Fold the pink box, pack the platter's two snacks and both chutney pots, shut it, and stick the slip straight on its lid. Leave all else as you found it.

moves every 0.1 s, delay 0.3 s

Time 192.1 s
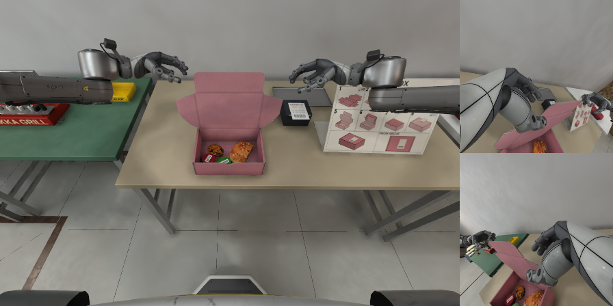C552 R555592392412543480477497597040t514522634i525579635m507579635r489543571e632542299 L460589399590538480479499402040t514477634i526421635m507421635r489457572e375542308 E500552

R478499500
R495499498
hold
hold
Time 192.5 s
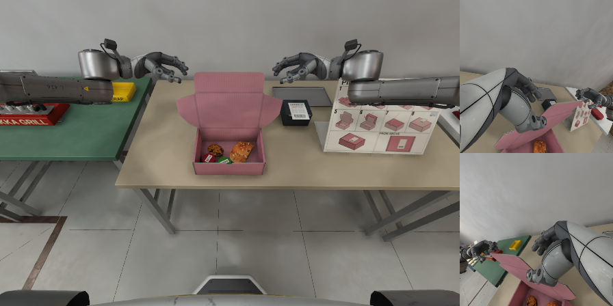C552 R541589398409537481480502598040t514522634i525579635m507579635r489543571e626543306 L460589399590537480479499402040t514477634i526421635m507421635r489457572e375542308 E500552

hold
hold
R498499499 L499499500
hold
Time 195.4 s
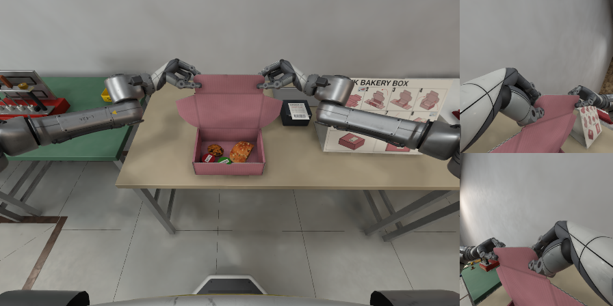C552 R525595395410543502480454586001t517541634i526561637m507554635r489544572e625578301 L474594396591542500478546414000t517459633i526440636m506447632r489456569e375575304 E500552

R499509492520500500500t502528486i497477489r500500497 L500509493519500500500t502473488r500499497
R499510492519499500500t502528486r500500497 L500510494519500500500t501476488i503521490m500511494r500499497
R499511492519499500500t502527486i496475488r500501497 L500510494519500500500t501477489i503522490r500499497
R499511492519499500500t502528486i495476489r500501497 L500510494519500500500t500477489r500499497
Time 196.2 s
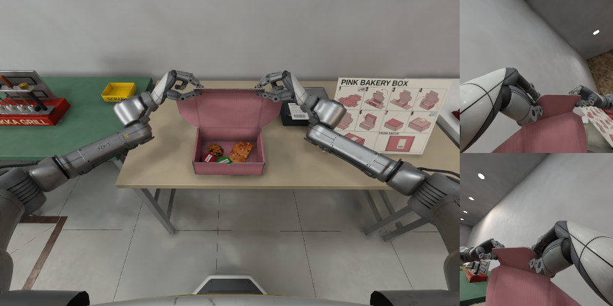C552 R525599390410534526481414547000t517542633i527558636m508554635r489544564e617603292 L474598391591535524479586453000t517458632i525442635m504448632r489455562e380600294 E500552

R500509494519498499500t502524490i494487495m498489494 L500508494520501500500t500479491i501513494m500508495
R500511495518499499500t500508497i500495498m499496498 L500510495518500501500t500493498i502504499m498505498
R500511495514499500500t500499500i503500500m499500500r500499500 L500510495514500501500t500500501i501500500m497502499
R500511496509499500500t500499500m499500499 L500510496509501500500t500501500i501499500m499501500
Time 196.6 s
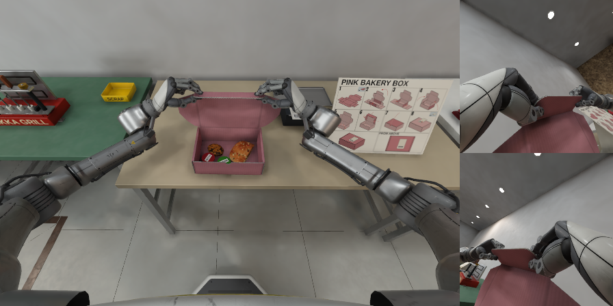C552 R525601388410526535480404520000t517542633i526557636m508554635r489545561e612610290 L474601389591526532480596480000t517459633i520445634m508446633r489454560e385607293 E500552

R500510497504499499500 L500509497504501500500t500499499i501500500
R500509498i500499499 L500509498t500499499m500502499
R500508498t500498500i500501499m499499499 L500508499t500500499i500499500m500501499
R499509498t499494500i501507499m499503499r500500502 L500509499t499504499i499495500m500498498
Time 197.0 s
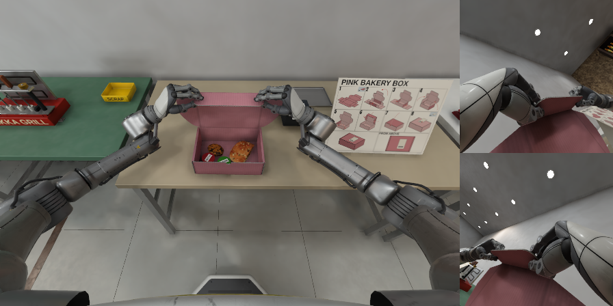C552 R526605386410518539480402499001t517540634i528559636m508556635r489545561e608613290 L474605387591519537479598501000t517460634i523443635m504445634r489454560e389610293 E500552

R499510498t499497500i499504500r500499504 L500509499t500502500i500495500m500497499r500501503
R500509498498500500500t499495500i499506500m499506498r500499505 L500510499498500500500t499505500i500493500m501495498r500502504
R500509498497500500500i498503500m499505498r500499506 L500510499497500500500t499503501i502495500m502495499r500501506
R499509498496499500500t499494500i498506500m498506498r500500506 L500510499495501501500t499506501i502492501m502492500r500501506
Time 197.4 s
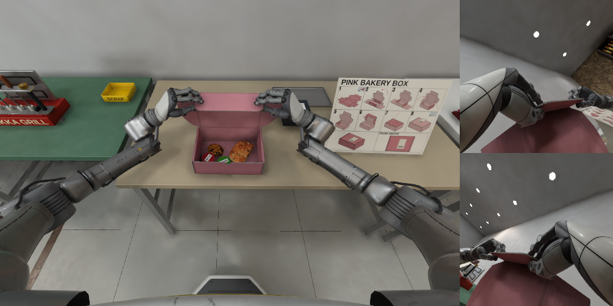C552 R526608386410518539479402498006t517538634i529560635m508560636r489545561e607614290 L474608387591518537479598502004t517462633i523441635m504441634r489454560e390611293 E500552

R499509498495499500500t499496501i498504501 L501510499495501501500i502495501m503495500r500501506
R500510499494500499500t499494500i499505500m498503499r500500503 L501510499495500501500t499506500i501493500m503494500
R501508499493500499500t499495500i499504500m499501499 L501507499493500500500t499503500i501497499m502499499r500501503
R503498497489500500500t499493500i500507500m499501499 L497496497488500500500t499505500i501495500m501498499
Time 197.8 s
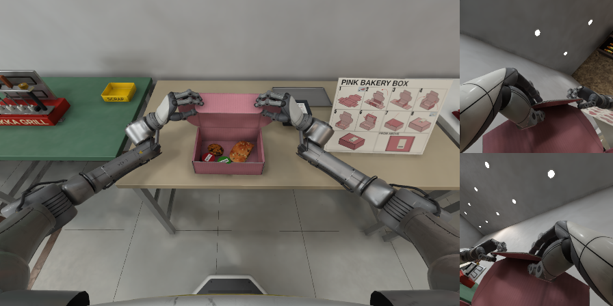C552 R526612385410519539480402501018t516534634i527566635m508570635r489544567e606615289 L473611386591519537480598500017t516466633i524435635m505431634r489455565e391612292 E500552

R506487494483500500500t499496500i500504500m499497499 L493486494483500500500r500500501
R510481493481499500500t499494500i500506500m500499499 L489480493481500501500t499506500i500494500m500497499
R514480493481499500500m500498499 L486480493482500500500t499504500i500497500m500499500
R518482496481500500500t499494500i500506500m500502499 L482481496482500500500t499506500i500495500m499497501
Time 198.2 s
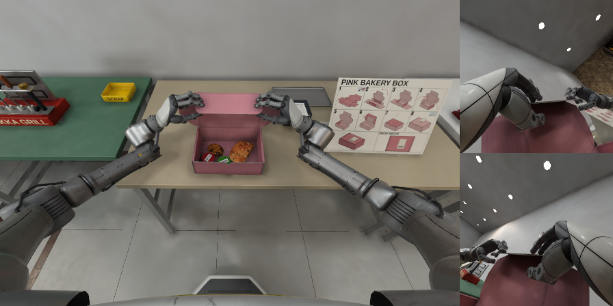C552 R527614385410523536480403512035t515526634i526573635m506581635r489544571e609615287 L473614386591524534479597488032t515472634i526428635m508421635r489457571e389612290 E500552

R522484498481500500500t500497500m500501500 L479484499481500500500t499503500m499500501
R523485500481501500500t500497500i500503500m501502501 L478485500481500500500t499504500i500495500m499498501
R522486501481502500500t500501500i500501500 L478487501481498500500t500501500i500498500m499500500
R521490503482503500500 L479490503482496500500
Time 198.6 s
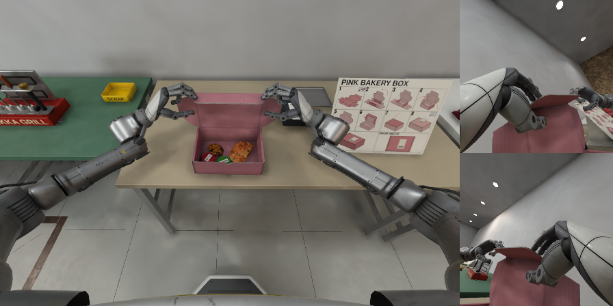C552 R532607382410533527479410539044t514520634i526580635m506580634r489544571e620607283 L467606383591533526479590461042t514478634i526422636m508419635r489457571e377604286 E500552

R519494506482505500500t500502500i500499500m501499500 L481494507483495501500t500499500
R517498510482507499500t500504500i500498500m500499500 L483498510483494501500t500498500i500501500m500501500
R516500512483508499500t501508499i499495499m500496499r500500498 L484500512483492501500i500502500
R515501513484508499500t500501500i500498500m500498500r500500501 L485500513483491502500t500497500m500501500
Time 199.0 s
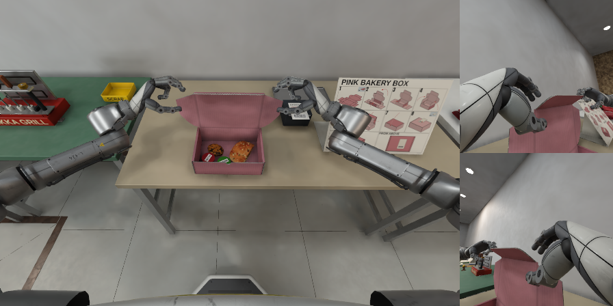C552 R542602383410539520481425563047t513519634i526582635m506582635r489544571e631596281 L457602384590539518480575437047t513481634i526418636m507418635r489457571e367593284 E500552

R515501513483508498500t500505500i500497500m500497500r500500499 L486500513483492502500t501491499i499505499m500504499r500500498
R515501513483509498500t500498501i500500501m500500501r500500501 L485500513484492502500t500498500i500502500m500502500r500500501
R514501513483509498500t500502500i500499500m500499500 L486502513484491502500t500495499i500504499m500503499r500500499
R510503512483508498500t500498500m500499500 L490504512483491501500t500502501i500500501m500500501r500500501
